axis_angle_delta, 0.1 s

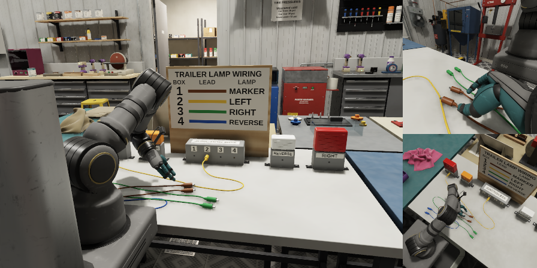R 417 -66 46, 18 -62 -76, -96 -28 0, 16, tips 13 19 104, 13 60 105, 6 36 62. Base. Camera -447 -358 463, 94 20 -29, 21 -98 -3

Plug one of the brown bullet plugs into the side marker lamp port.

position: 0.7 -2.6 -1.8; rotation: 0.38 -0.58 0.72 0.7; gripper: 1.5; thumb: 0.0 0.1 0.0; index: 0.0 -0.1 0.0; middle: 0.0 0.0 0.0
base: 0.0 0.0 0.0
